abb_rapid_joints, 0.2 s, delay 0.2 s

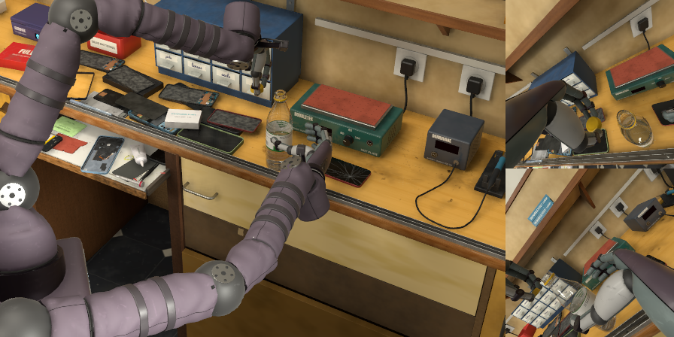R joints -2 102 83 50 -42 17 21, 705 379 131, -28 96 -8, 96 28 0, 82, tips 15 -6 139, 21 90 141, 4 91 141, -12 92 136, -28 94 121. L joints 7 24 -4 91 -63 51 85, 651 487 210, 1 0 -100, -46 -89 0, 22, tips 16 -22 139, 24 -58 140, 6 -61 141, -9 -34 60, -22 -34 54. Torso joints 511. Camera 175 -1167 1273, 21 77 -61, 96 -27 1
T_ROB_R: MoveAbsJ [-2.2,102.4,83.3,49.7,-41.7,16.5,21.5], vmax, fine, tool0;
T_ROB_R: g_MoveTo 81.8;
T_ROB_R: Set_thumb [15.2,-6.5,139.4];
T_ROB_R: Set_index [21.0,89.9,140.8];
T_ROB_R: Set_middle [4.0,90.6,140.6];
T_ROB_R: Set_ring [-12.5,91.6,135.9];
T_ROB_R: Set_little [-27.9,94.0,120.9];
T_ROB_L: MoveAbsJ [7.3,23.7,-4.0,91.1,-62.8,50.6,84.6], vmax, fine, tool0;
T_ROB_L: g_MoveTo 22.3;
T_ROB_L: Set_thumb [15.9,-22.3,139.4];
T_ROB_L: Set_index [24.0,-58.0,140.1];
T_ROB_L: Set_middle [5.8,-61.1,140.8];
T_ROB_L: Set_ring [-8.5,-33.9,60.1];
T_ROB_L: Set_little [-22.3,-33.6,54.4];
Set_torso [511.4];

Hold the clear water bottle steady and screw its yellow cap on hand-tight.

T_ROB_R: MoveAbsJ [-10.9,101.6,76.4,44.6,-40.6,8.5,26.5], vmax, fine, tool0;
T_ROB_R: g_MoveTo 81.5;
T_ROB_R: Set_thumb [15.3,-6.3,139.2];
T_ROB_R: Set_middle [4.1,90.9,140.6];
T_ROB_R: Set_ring [-12.5,90.7,135.9];
T_ROB_R: Set_little [-27.9,94.1,120.8];
T_ROB_L: MoveAbsJ [-0.1,30.3,-3.3,77.3,-58.6,70.1,92.7], vmax, fine, tool0;
T_ROB_L: g_MoveTo 7.6;
T_ROB_L: Set_thumb [16.9,-44.0,133.5];
T_ROB_L: Set_index [22.4,-49.1,137.0];
T_ROB_L: Set_middle [5.8,-48.1,134.8];
T_ROB_L: Set_ring [-9.5,-34.9,58.1];
T_ROB_L: Set_little [-22.3,-34.6,52.4];
